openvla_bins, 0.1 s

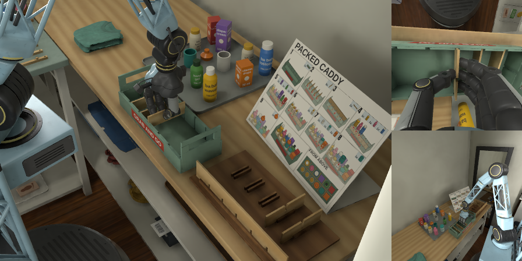R -95 -60 1425, -7 66 74, -55 -65 53, 0, tips 0 -12 175, 30 9 178, 0 10 178, -30 10 178. Base. Camera 1778, 0 -75 -67

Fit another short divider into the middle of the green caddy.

129 129 129 128 128 128 1 128 128 128 128 128 128 128 128 128 128 128 128 128 128 128
